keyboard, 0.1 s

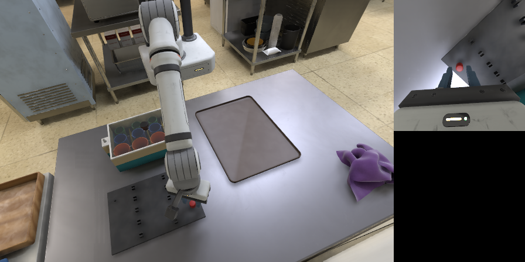R -59 606 231, 0 100 0, -96 0 29, 34. Base. Camera 649, -5 76 65, 100 7 0

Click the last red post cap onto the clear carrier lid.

> f5
